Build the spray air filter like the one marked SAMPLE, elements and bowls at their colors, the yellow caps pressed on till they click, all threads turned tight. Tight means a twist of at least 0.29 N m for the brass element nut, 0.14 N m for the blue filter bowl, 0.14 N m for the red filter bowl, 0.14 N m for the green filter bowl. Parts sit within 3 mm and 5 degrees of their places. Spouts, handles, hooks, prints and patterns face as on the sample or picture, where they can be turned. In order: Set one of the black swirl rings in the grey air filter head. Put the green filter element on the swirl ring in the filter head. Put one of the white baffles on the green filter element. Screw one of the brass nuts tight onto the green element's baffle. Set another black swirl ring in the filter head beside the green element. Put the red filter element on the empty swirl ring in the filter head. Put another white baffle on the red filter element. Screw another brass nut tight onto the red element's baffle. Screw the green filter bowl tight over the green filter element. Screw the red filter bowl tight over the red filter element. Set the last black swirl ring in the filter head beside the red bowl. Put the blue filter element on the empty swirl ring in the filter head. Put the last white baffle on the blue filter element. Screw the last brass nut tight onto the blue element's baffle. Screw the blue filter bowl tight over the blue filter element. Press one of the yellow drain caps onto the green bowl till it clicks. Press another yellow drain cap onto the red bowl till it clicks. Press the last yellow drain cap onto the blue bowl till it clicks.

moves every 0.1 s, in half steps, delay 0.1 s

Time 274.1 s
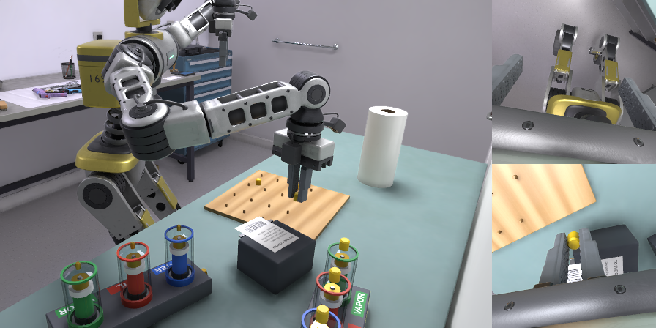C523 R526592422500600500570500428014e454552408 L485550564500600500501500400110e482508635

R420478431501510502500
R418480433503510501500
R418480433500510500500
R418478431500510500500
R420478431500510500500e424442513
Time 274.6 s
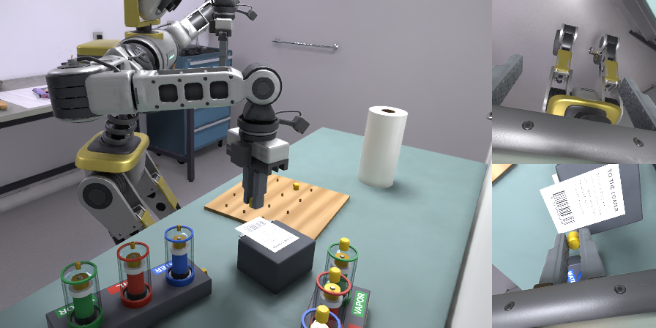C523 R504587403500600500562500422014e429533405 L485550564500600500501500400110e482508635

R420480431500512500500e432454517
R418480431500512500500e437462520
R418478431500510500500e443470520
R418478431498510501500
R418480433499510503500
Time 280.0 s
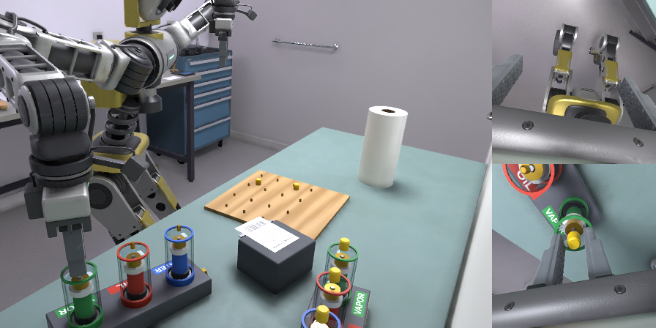C523 R448587358500600500539500408023e404523414 L485550564500600500501500400110e482508635

R507450510500490500500
R527452540500484500500
R547468565500480500500
R555490577500480500500e490494507
R559508582500480500500
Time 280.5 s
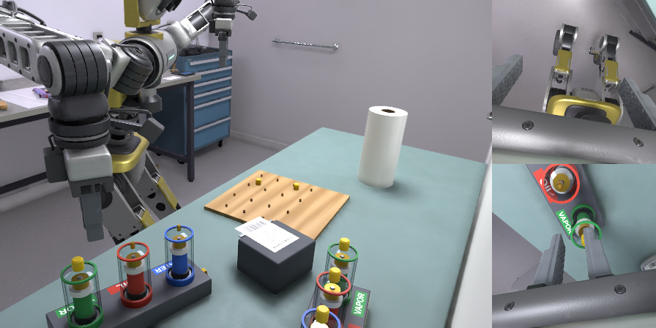C523 R456576368500600500551500414023e402519416 L485550564500600500501500400110e482508635

R560518584502480499500
R560520584502482499500
R561522582502482499500
R561522582500480500500e522512485
R559522582500480500500e528520481
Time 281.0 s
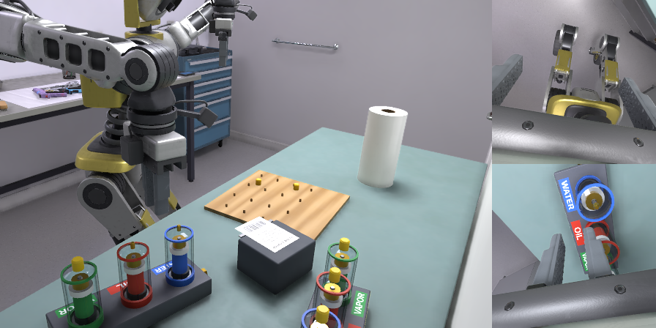C523 R472581391499600500566500425023e406520414 L485550564500600500501500400110e482508635

R559522582502480499500e536516480
R559524582502480499500e545520477
R559524582500480500500
R559522582500480500500
R559522582502480499500
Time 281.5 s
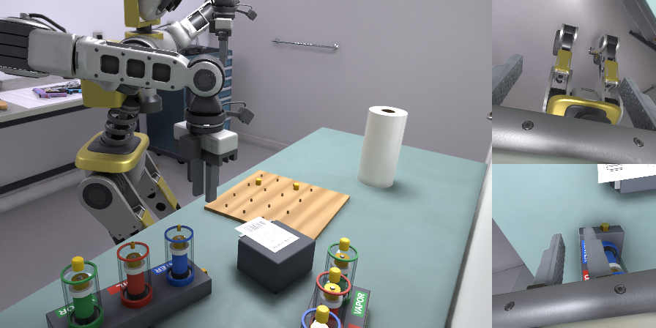C523 R489588413499600499579500439023e420527408 L485550564500600500501500400110e482508635

R559522582502480499500
R560522584499480498500
R559522582499482498500
R559522582502482499500
R561522582502480499500
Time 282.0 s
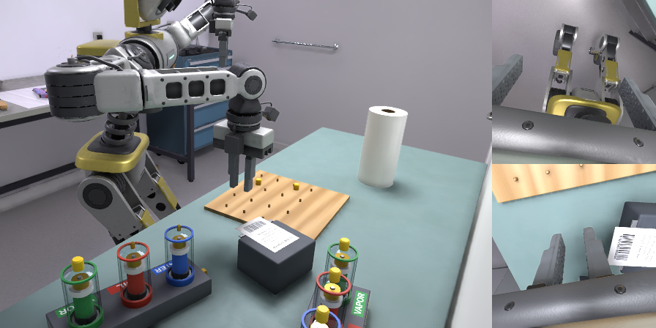C523 R505594436500600500589500455023e444546405 L485550564500600500501500400110e482508635

R561522582500480500500
R560522584500480500500e598560539
R558524585500480500500e592548547
R559522582500480500500
R559524582500480500500
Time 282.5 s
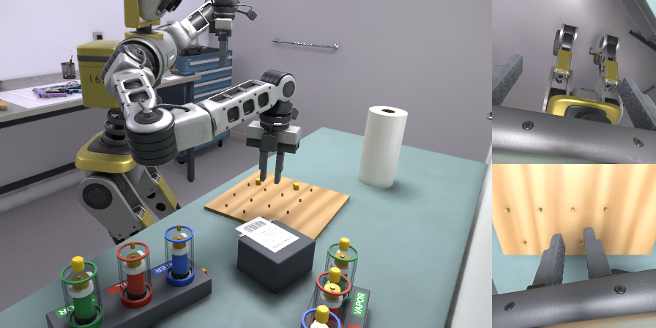C523 R522600459499600500596501472023e470563417 L485550564500600500501500400110e482508635

R560524584499480498500
R556524579499480498500e565506555
R546524565502480499500e552498547
R534520548502482499500
R521516527499488498500
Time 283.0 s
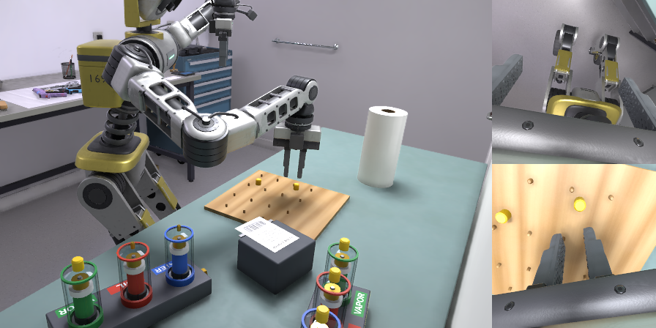C523 R537606480499600500600501491023e487566432 L485550564500600500501500400110e482508635

R510512513499494498500
hold
R500502500
hold
hold
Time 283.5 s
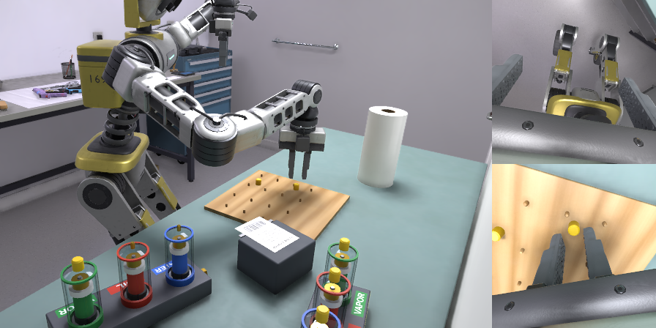C523 R539608483500600500600500495023e488567433 L485550564500600500501500400110e482508635

R500514500
R500526500
R500532500
R500530500
R500520500
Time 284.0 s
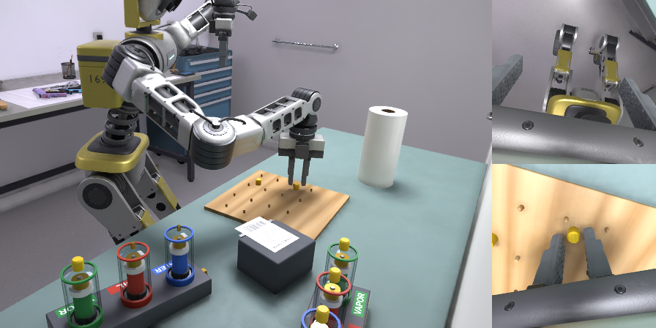C523 R539615482500600500600500495023e487569433 L485550564500600500501500400110e482508635

R500510500
R500504500
hold
R500500500500500500477
hold
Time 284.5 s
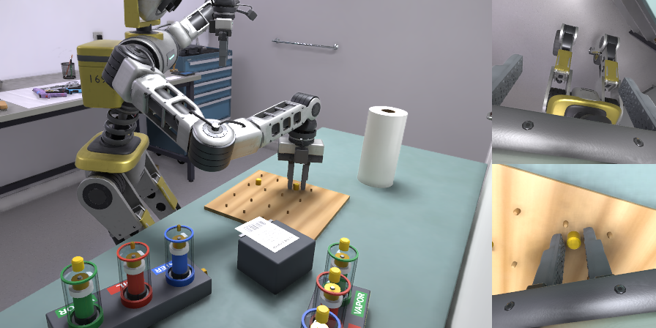C523 R539616482500600500600500495023e487570433 L485550564500600500501500400110e482508635

hold
hold
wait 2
R489484485500502500500
R477470465500506500500
R463464442502510499500
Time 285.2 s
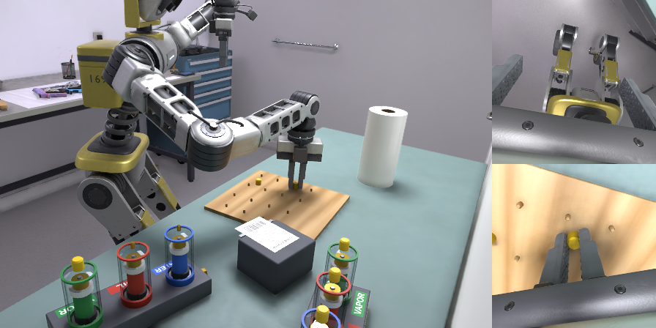C523 R536613479500600500600500493013e484568430 L485550564500600500501500400110e482508635

R450464428501514502500
R445466419501514502500
R445468417500514500500
R445470417500514500500
R443470417499514503500
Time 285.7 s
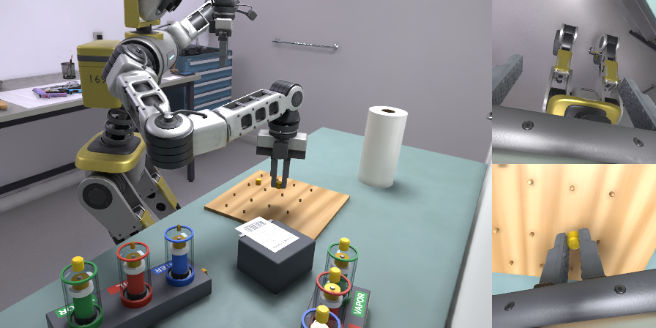C523 R522603457501600500598499480013e465560413 L485550564500600500501500400110e482508635

R443470417501514502500
R445470417500514500500
R445470417500514500500
R445470417501514502500
R445470417500514500500
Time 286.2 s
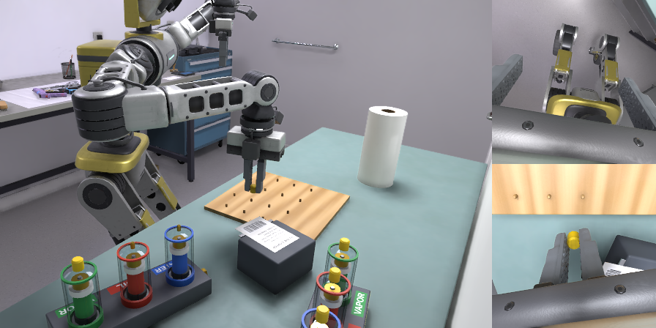C523 R506595434500600501594500467013e440543405 L485550564500600500501500400110e482508635

R444472415498514501500
R445472417498514501500e421446510
R445470417500514500500e425458515
R444470415500514500500e433462519
R442470415501514502500
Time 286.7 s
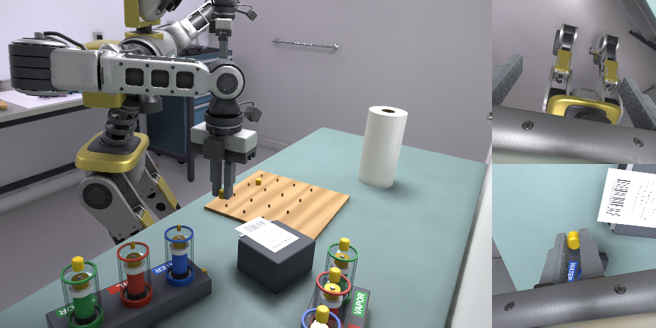C523 R490587411501600500589500455013e418528408 L485550564500600500501500400110e482508635

R445470417501514502500
R445470417500514500500
R445472417498514501500
R443474417498514501500
R444478415500514500500e480496508
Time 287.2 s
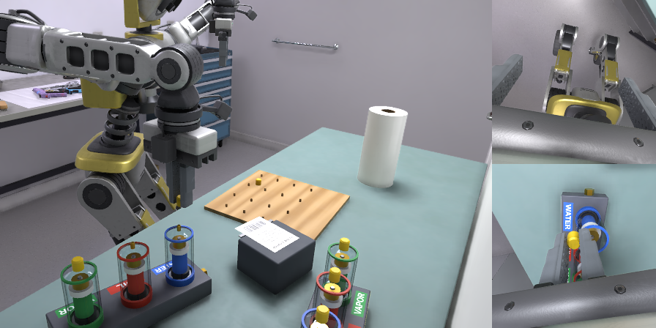C523 R475579387500600500582500443013e407522413 L485550564500600500501500400110e482508635

R445486417500514500500e487502504
R453502429498514501500e494504502
R464516446498512501500
R480522469498510501500
R492520488
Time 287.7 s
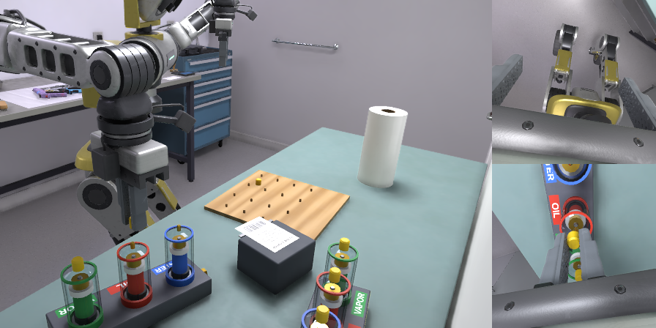C523 R463580371500600500575500434013e405523414 L485550564500600500501500400110e482508635

R499514498500502500500
hold
R503502501
hold
R500500500
hold
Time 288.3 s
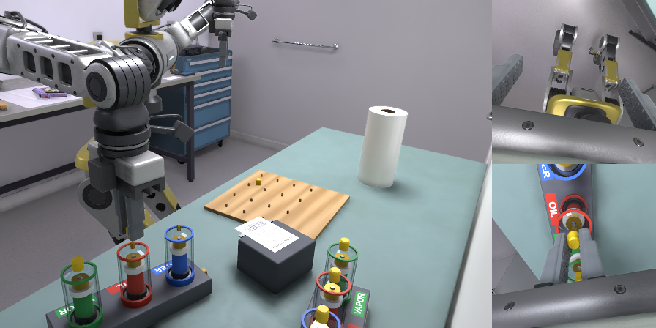C523 R463582370500600500574500433013e405523413 L485550564500600500501500400110e482508635

hold
R500504500
R500510500
R500512500
R500512500
R500512500
R501512502
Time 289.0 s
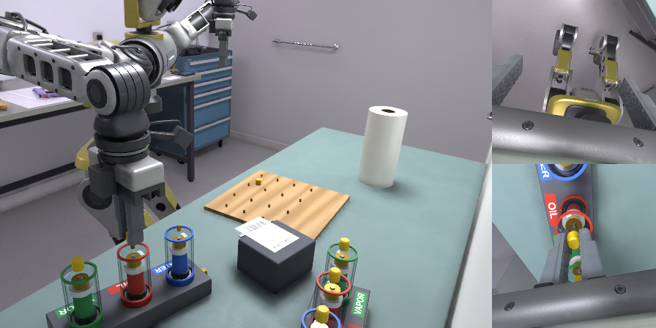C523 R463585370500600500574500433013e405524413 L485550564500600500501500400110e482508635

R500512500
R500510500
R500506500
hold
hold
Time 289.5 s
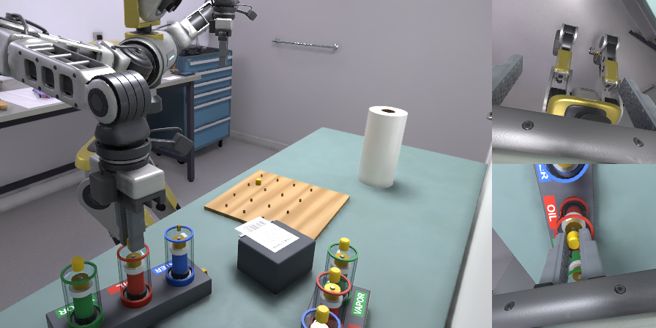C523 R463587370501600500574500433013e405524413 L485550564500600500501500400110e482508635

R500508500
R500512500
R500516500
R500520500501500502500
R500522500
R500524500
R500524500
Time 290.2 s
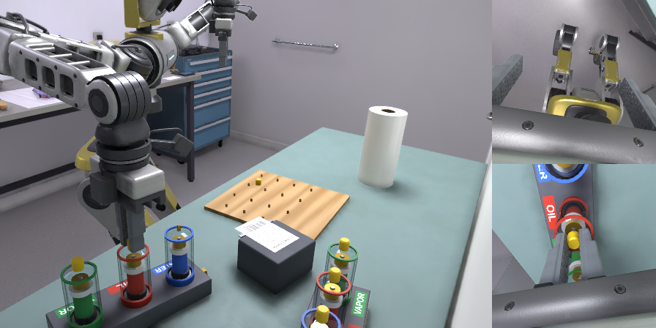C523 R463587370501600499574499433013e406524413 L485550564500600499501499400110e482508635

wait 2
R500514500
R500506500
R500500500
R500498500
R500496500
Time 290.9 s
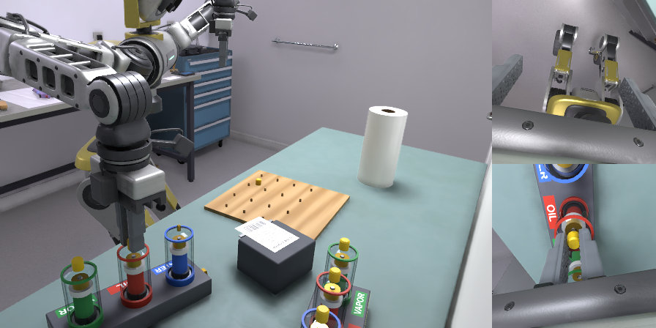C523 R463587370500600500574500433013e406524413 L485550564500600500501500400110e482508635

hold
hold
R500500500
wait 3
R500500500500500500510
R500500500500500500509
hold
hold
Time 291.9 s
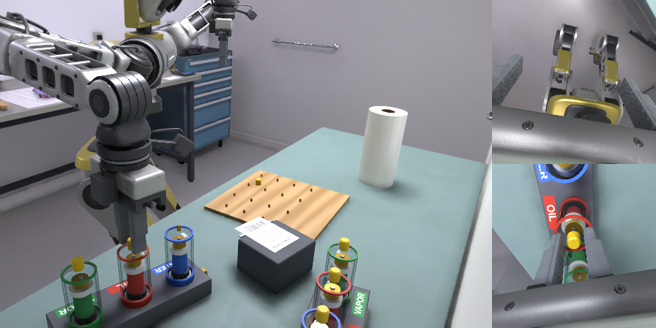C523 R463587370500600500574500433022e406524413 L485550564500600500501500400110e482508635

R501490502500496500500
R501466504500486500500
R508456520500476500500
R524472557500464500500
R538494589500456500500
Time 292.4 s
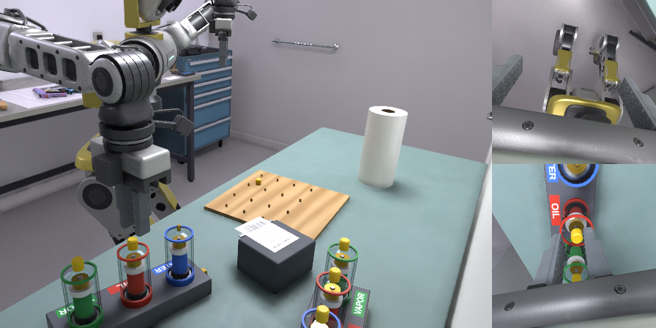C523 R466580377500600500585500447022e404522414 L485550564500600500501500400110e482508635

R543508598500454500500e494504502
R543518598500454500500e505512494
R543522598503454501500e513512490
R541524598502456499500e521512487
R541526598500456500500e531514484
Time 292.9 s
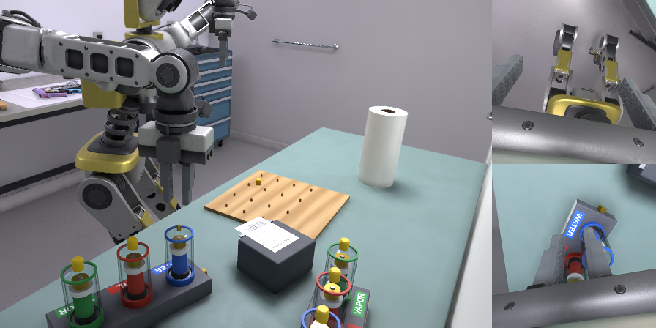C523 R478585404500600500599500488022e406524413 L485550564500600500501500400110e482508635

R542526596500454500500e538520480
R542526596502454499500
R543524598502456499500
R541524598500456500500
R540526596500454500500
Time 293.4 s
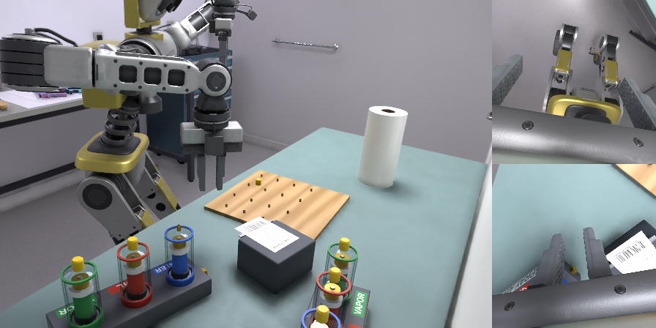C523 R489591431500600499595500532022e422532407 L485550564500600500501500400110e482508635

R542526596502454499500
R542524596502456499500
R542524596500456500500
R543526598500454500500
R541526598502454499500e611568534
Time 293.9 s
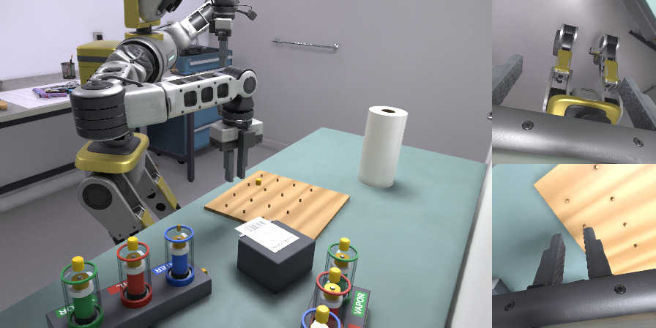C523 R501598457500600500572500569022e451551407 L485550564500600500501500400110e482508635

R541526598502454499500
R542526596500454500500
R539526591500456500500
R533526578502456499500
R524522557502458499500
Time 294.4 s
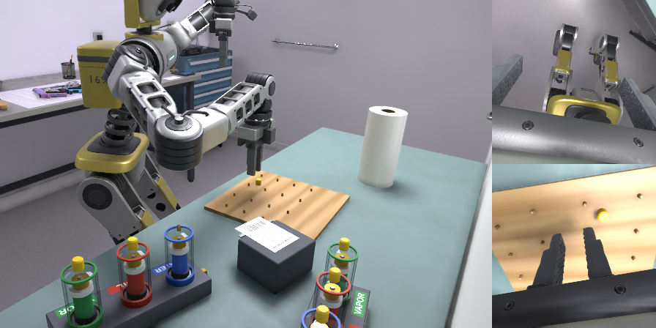C523 R512606482499600500536500593022e476565421 L485550564500600500501500400110e482508635

R515518535499470498500
R507512517499484498500
R502506506
hold
hold
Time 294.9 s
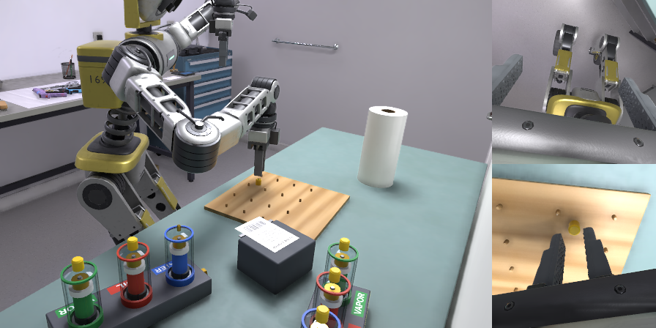C523 R514608487500600500522500598022e480567425 L485550564500600500501500400110e482508635

hold
R500514500
R500526500
R500532500
R500530500
R500520500
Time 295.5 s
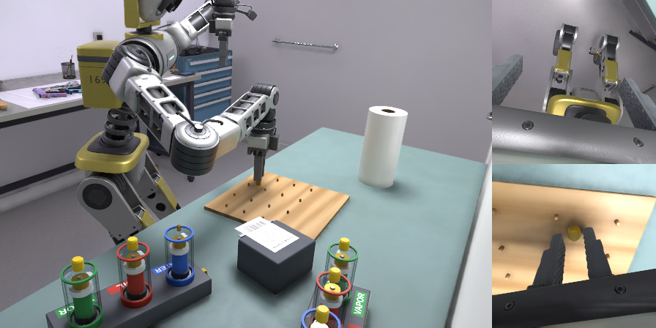C523 R514614487500600500522500598022e479570425 L485550564500600500501500400110e482508635

R500510500
hold
hold
R500500500500498500477
hold
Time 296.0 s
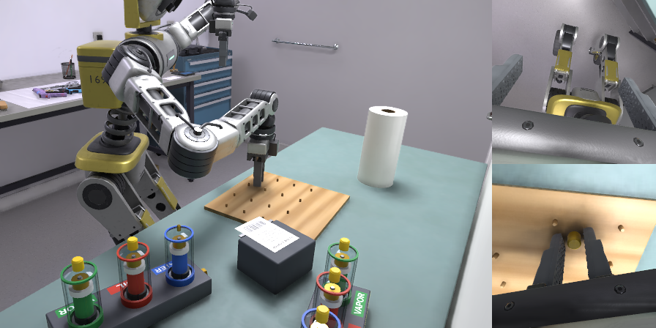C523 R514616487500600500522500598022e478570425 L485550564500600500501500400110e482508635

hold
hold
hold
hold
hold
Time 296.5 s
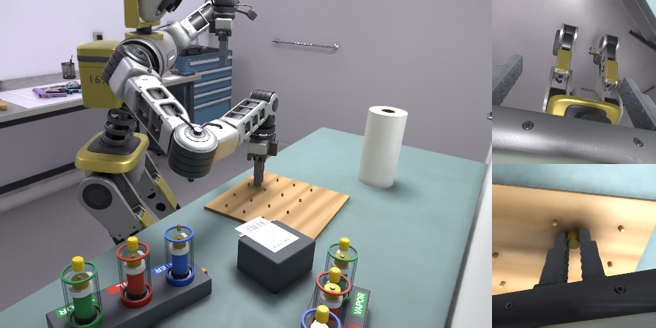C523 R514616487500600500521500598014e479570425 L485550564500600500501500400110e482508635

hold
R498478494500496500500
R494454481500492500500
R486444454500486500500
R475446428501482502500
R471454415501482502500
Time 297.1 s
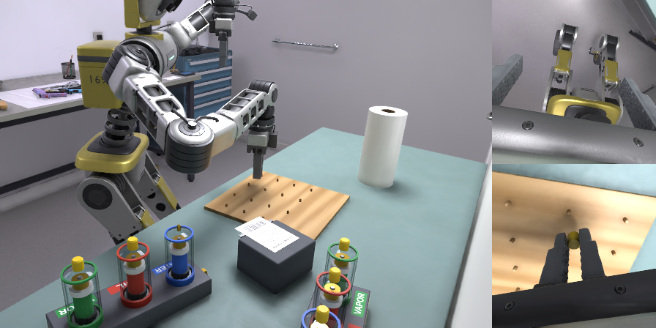C523 R512607480500600500513500599014e472563418 L485550564500600500501500400110e482508635

R468464410500482500500
R466472406500482500500
R468474405500482500500
R468476405498480501500
R468476403498480501500
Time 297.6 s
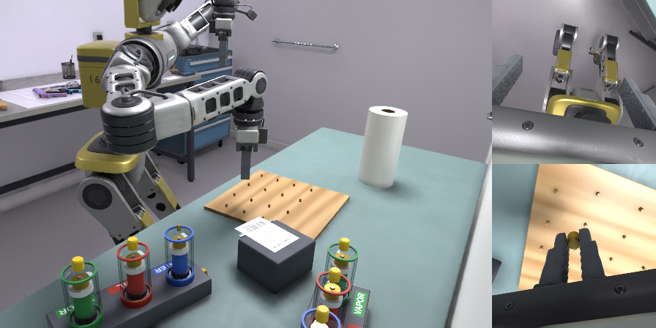C523 R503597455500600500496500600014e447548406 L485550564500600500501500400110e482508635

R468476403500482500500
R466476404500482500500
R466476404498482501500e421452508
R468476403498480501500e430466511
R468476403501480502500
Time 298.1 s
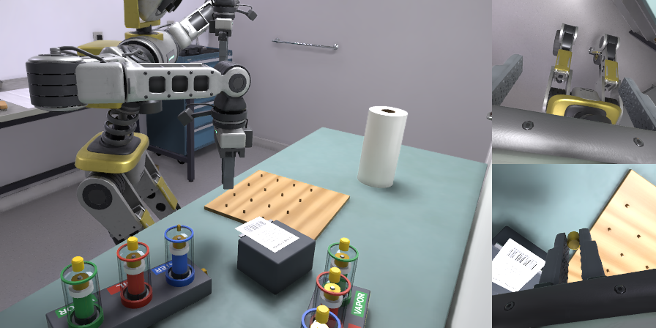C523 R493591428500600500478500598014e423533406 L485550564500600500501500400110e482508635

R468476403501480502500
R468476405500480500500
R466478406498482501500
R466478404498482501500
R469478407500480500500
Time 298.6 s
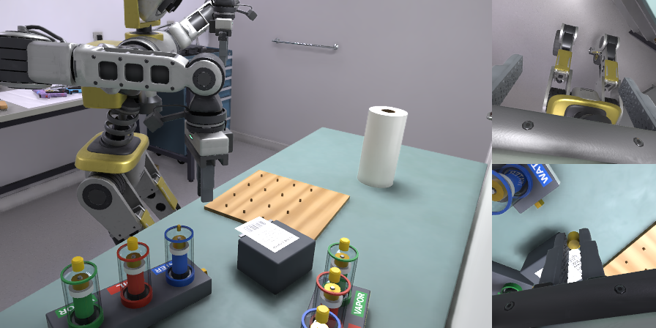C523 R484584401500600500461500592014e412528410 L485550564500600500501500400110e482508635

R472482418500480500500e492506500
R477490434498482501500
R487498458498486501500
R493504479498490501500
R498506492
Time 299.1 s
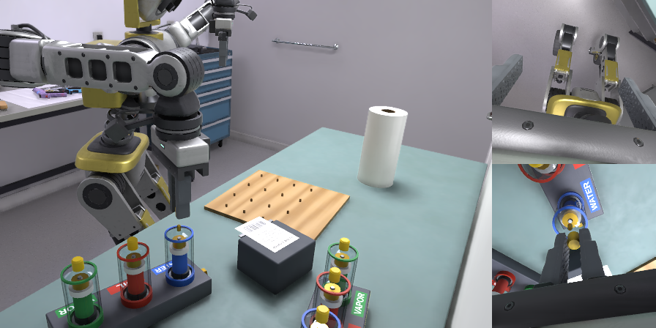C523 R478581384500600500447500585014e411528410 L485550564500600500501500400110e482508635

R499506498
hold
hold
hold
R501502502
R503506501
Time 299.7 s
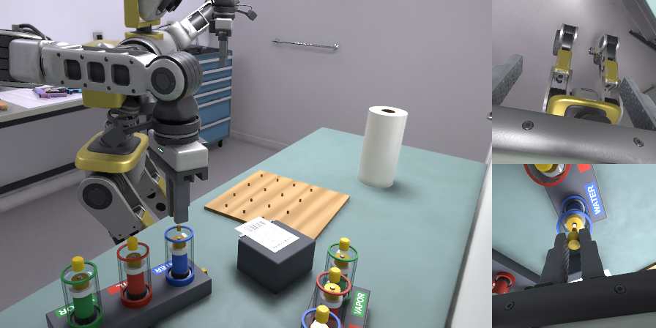C523 R478582383500600500446500584014e411528410 L485550564500600500501500400110e482508635

R500510500
R500512500
R500512500
R500512500
R500512500
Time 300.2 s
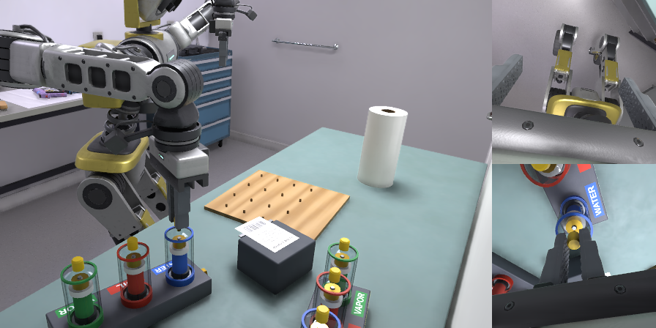C523 R478585383500600500446500584014e411528410 L485550564500600500501500400110e482508635

R500510500
R500508500
hold
hold
R500506500
R500512500
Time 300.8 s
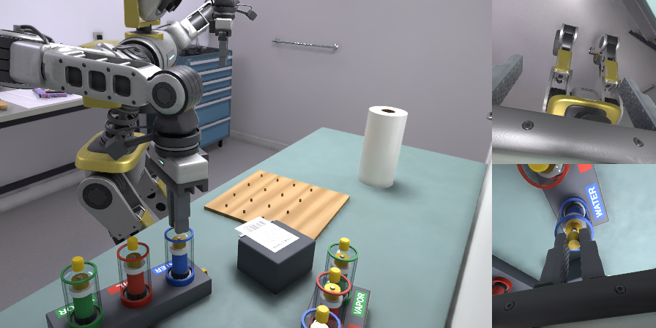C523 R478587383500600500446500584014e411528410 L485550564500600500501500400110e482508635

R500516500
R500520500
R500522500
R500524500
R500526500
hold
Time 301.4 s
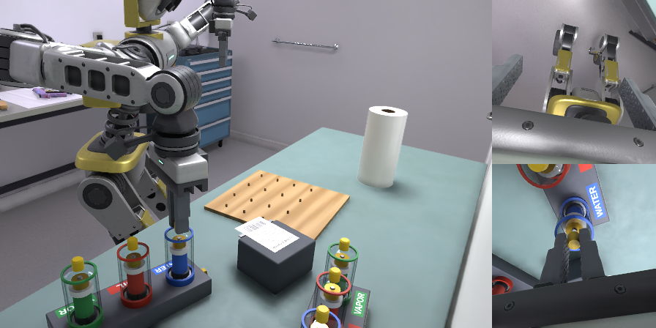C523 R478587383501600499446501584014e411528410 L485550564500600499501499400110e482508635

hold
R500514500
R500506500
R500500500
R500498500
R500496500
hold
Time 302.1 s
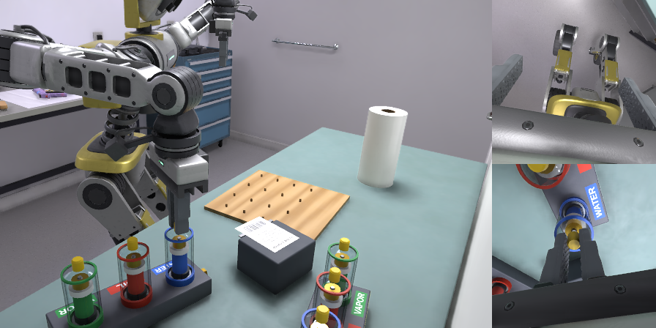C523 R478587383500600500446500584014e411528410 L485550564500600500501500400110e482508635

hold
R500500500
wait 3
R500500500500500500510
R500500500500500500509
hold
hold
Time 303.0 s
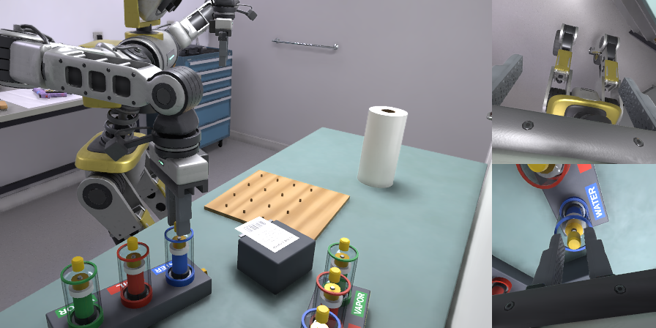C523 R478587383500600500446500584023e411528410 L485550564500600500501500400110e482508635

R500492500
R499474503
R494454508
R481440521
R472436532500500500517
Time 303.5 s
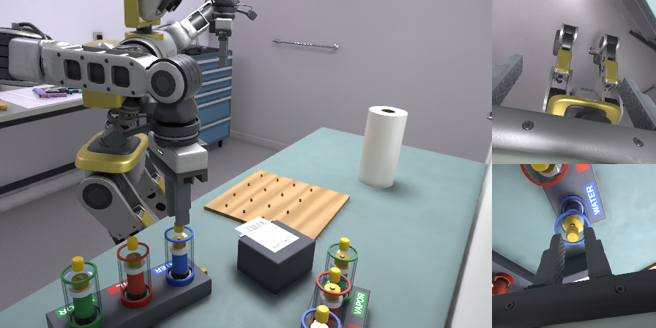C523 R477580385500600500446500584023e409526411 L485550564500600500501500400110e482508635

R466438540
R464444540e467494516
R469456535e470492518
R477470528e477478520
R485488519e486478515
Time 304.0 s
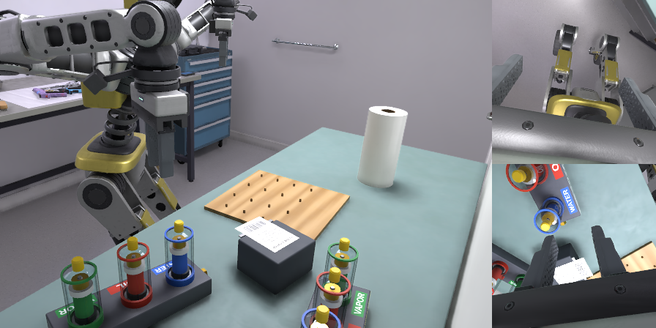C523 R468565394500600499446501584040e400522417 L485550564500600500501500400110e482508635

R493500511e492486509
R497502503e497492505
hold
hold
hold
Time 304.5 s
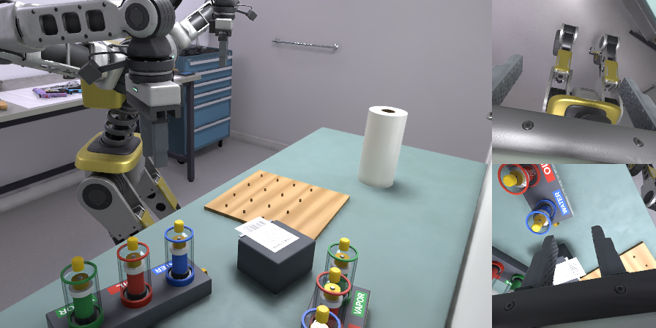C523 R467564397500600500446500584040e399520418 L485550564500600500501500400110e482508635

hold
hold
hold
hold
hold
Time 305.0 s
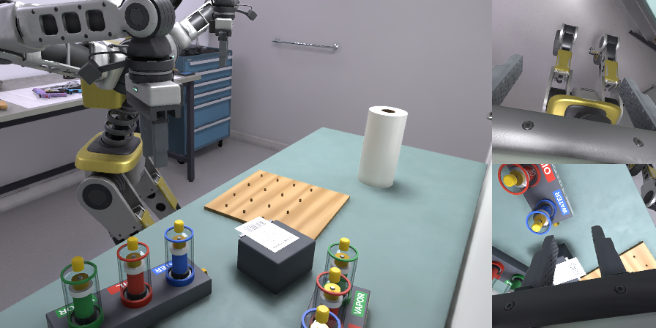C523 R467564397500600500446500584040e399520418 L485550564500600500501500400110e482508635

hold
hold
hold
hold
hold
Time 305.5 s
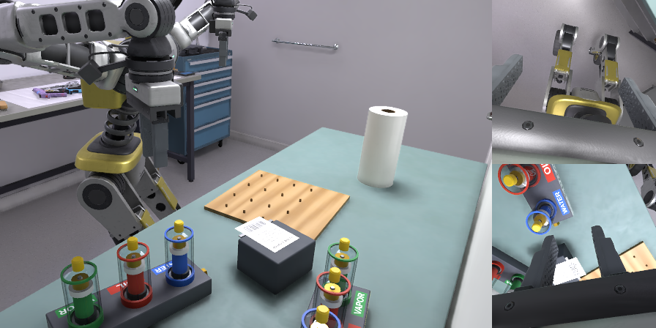C523 R467564397500600500446500584040e399520418 L485550564500600500501500400110e482508635

done
